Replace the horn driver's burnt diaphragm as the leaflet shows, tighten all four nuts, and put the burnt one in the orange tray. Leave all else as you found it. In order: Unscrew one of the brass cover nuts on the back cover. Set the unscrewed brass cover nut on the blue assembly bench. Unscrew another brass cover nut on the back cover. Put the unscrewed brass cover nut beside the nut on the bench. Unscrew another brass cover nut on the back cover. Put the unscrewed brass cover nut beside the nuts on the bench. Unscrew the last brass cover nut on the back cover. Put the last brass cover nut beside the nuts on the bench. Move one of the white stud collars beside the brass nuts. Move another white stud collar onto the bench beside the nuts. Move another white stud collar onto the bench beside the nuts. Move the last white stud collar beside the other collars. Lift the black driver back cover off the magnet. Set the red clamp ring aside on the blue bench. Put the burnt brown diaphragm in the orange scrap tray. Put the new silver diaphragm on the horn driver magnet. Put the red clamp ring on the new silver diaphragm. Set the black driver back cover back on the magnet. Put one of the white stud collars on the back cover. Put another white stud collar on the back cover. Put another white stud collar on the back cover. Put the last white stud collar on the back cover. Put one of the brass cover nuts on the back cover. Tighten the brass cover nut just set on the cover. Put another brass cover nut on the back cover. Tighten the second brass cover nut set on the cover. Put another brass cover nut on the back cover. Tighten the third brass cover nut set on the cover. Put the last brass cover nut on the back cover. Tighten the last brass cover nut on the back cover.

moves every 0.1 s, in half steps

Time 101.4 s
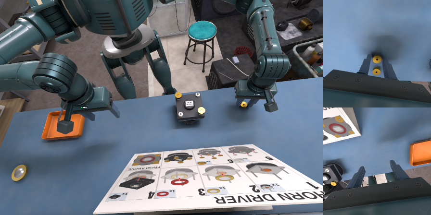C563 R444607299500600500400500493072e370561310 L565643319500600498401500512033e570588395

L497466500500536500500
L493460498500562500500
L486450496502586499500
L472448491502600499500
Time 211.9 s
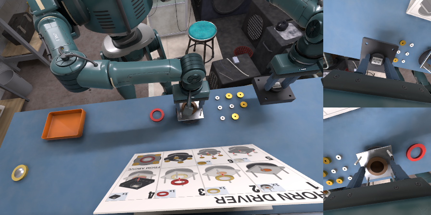C563 R512634316501600499400500495071e437572316 L580616320500600500400500494041e571574394

hold
hold
R500500500500500500475
hold
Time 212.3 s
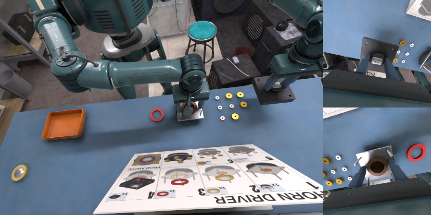C563 R512634316501600499400500495063e437572316 L580616320500600500400500494041e571574394

hold
hold
hold
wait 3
R500486500
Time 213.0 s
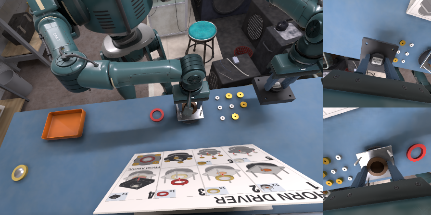C563 R512634316501600499400500495056e437572316 L580616320500600500400500494041e571574394

R500468500
R500446500
R494436499
R468450498
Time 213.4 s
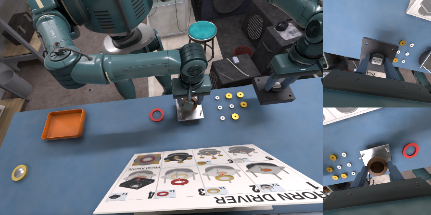C563 R512624316501600499400501495056e436567315 L580616320500600500400500494041e571574394

R435474496
R404488493
R383494492
R369498490e375486467
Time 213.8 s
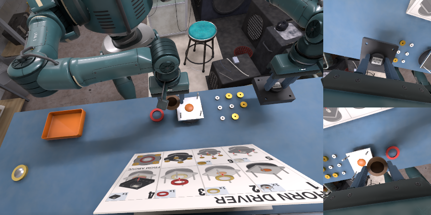C563 R493620315501600498400501495056e418564308 L580616320500600500400500494041e571574394

R366500490
R364500491
R364500491
R364500491
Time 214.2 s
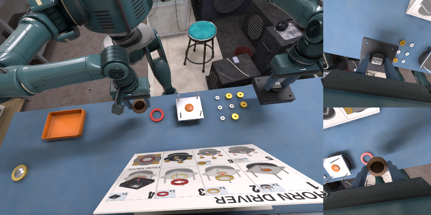C563 R464620313501600498400501495056e389563305 L580616320500600500400500494041e571574394

R364500491
R367500492
R367500492
R364500491e372510570
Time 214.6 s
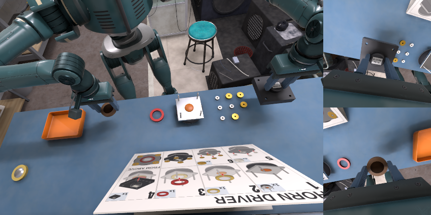C563 R436620312501600498400501495056e360566314 L580616320500600500400500494041e571574394

R364500491501500502500
R364502491
R366506490
R369516490501500502500
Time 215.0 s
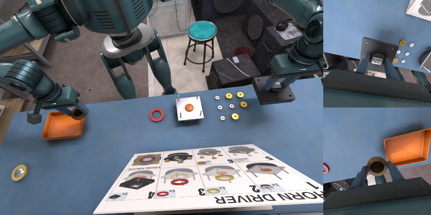C563 R407620310501600498400501495056e335570335 L580616320500600500400500494041e571574394

R376528493
R398542495
R424548495
R455544495
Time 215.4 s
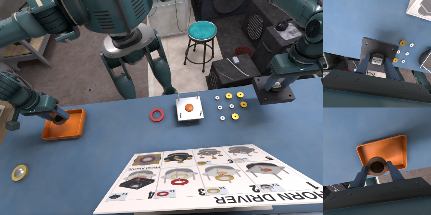C563 R385628309501600499400501495056e324574355 L580616320500600500400500494041e571574394

R480536498
R493522501
R498510501
hold
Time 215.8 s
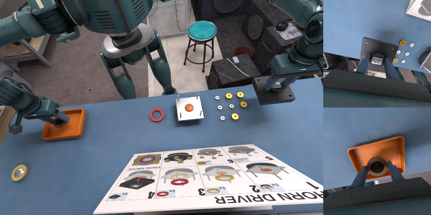C563 R382634309500600498400500495056e323574357 L580616320500600500400500494041e571574394

R500500500
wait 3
R496504501
R490510500
R491526502
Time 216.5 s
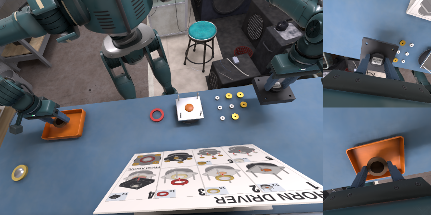C563 R381635309500600499400500495056e323575357 L580616320500600500400500494041e571574394

R496538501
R500538500
R500530500
R500518500
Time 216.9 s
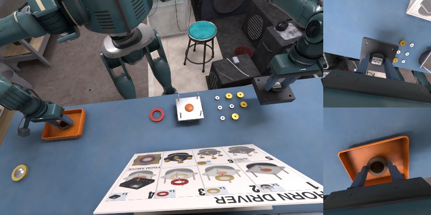C563 R381642309500600499400500495056e323574357 L580616320500600500400500494041e571574394

R500510500
hold
hold
hold
R500500500500500500510
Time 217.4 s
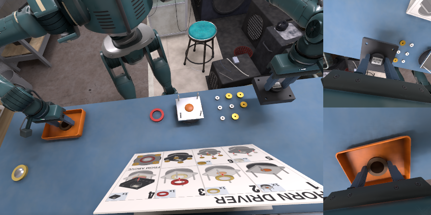C563 R381644309500600499400500495056e323574356 L580616320500600500400500494041e571574394

R500500500500500500507
hold
hold
R500494500
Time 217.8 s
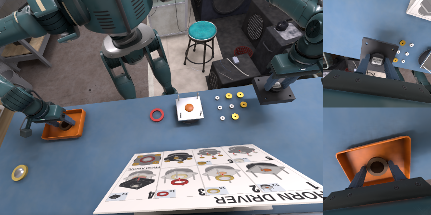C563 R381644309500600499400500495063e323574356 L580616320500600500400500494041e571574394

R500486500
R500476500
R500464500
R489464486500504500512
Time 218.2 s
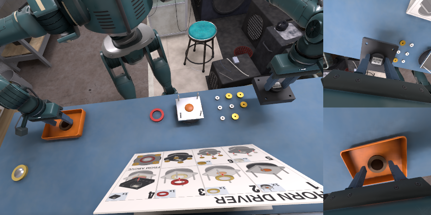C563 R381638309500600498400500495063e323574357 L580616320500600500400500494041e571574394

R470476460500512500500
R450488435502520499500
R435496414500528500500
R426498403501532502500
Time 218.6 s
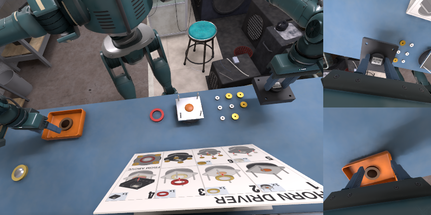C563 R373635299501600499400501506075e324574355 L580616320500600500400500494041e571574394

R421500396498534501500
R423502398498534501500
R422502401498534501500
R430504410498534501500
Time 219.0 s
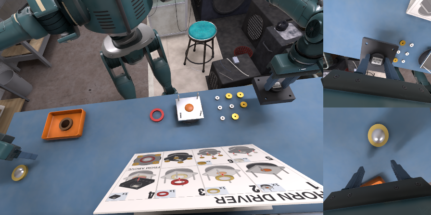C563 R356635277501600499405501531075e328574345 L580616320500600500400500494041e571574394

R440508423498534501500
R455512441498530501500
R471512461498524501500
R484510477498516501500
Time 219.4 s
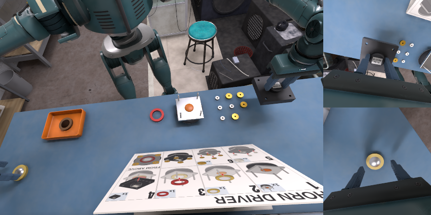C563 R345636262501600499415502552075e334574336 L580616320500600500400500494041e571574394

R492508491500508503500
R497506497e502486496 Le502500499
hold
L500500500
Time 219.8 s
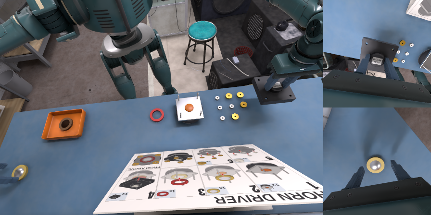C563 R343638260500600499418501557075e335573335 L580616320500600500400500494041e571574394

hold
hold
hold
R501500502
R507502502
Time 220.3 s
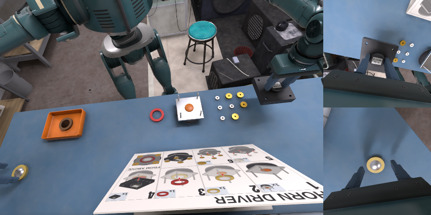C563 R343638260500600499418501557075e335573335 L580616320500600500400500494041e571574394

R510504502
R510504502
R510504502
R507508502
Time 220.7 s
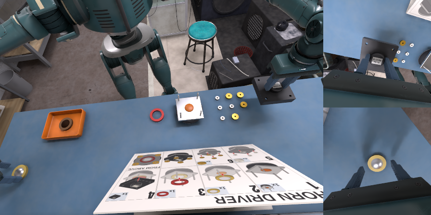C563 R346639261500600499418501557075e335573335 L580616320500600500400500494041e571574394

R501510502
R500512500
R500512500
R500512500
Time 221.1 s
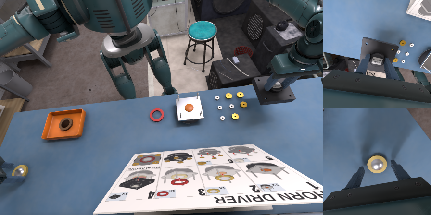C563 R346642261500600499418501557075e335573335 L580616320500600500400500494041e571574394

R500512500
R500512500
R498512501
R498508501
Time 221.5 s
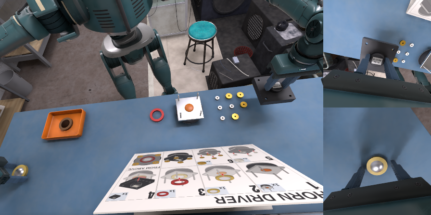C563 R346644261500600499418501557075e335574334 L580616320500600500400500494041e571574394

R500504500
hold
hold
R500500500500500500471
hold
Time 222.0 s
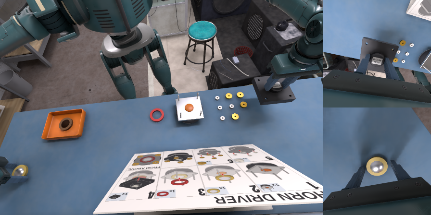C563 R346644261500600499418501557071e335574334 L580616320500600500400500494041e571574394

hold
hold
hold
hold
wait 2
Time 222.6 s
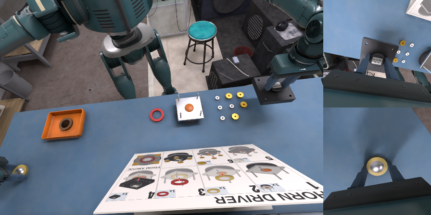C563 R346644261500600499418501557056e335574334 L580616320500600500400500494041e571574394

R500488500
R500472500
R506452501499498498500
R514438504500494500500
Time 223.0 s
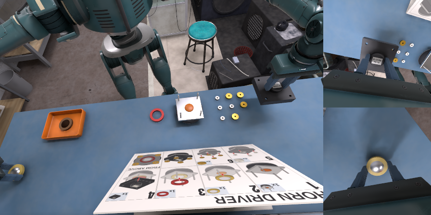C563 R346639261501600499417501556056e335573335 L580616320500600500400500494041e571574394

R537428511500492500500
R562428519500490500500
R585440529500488500500
R603456535502488499500
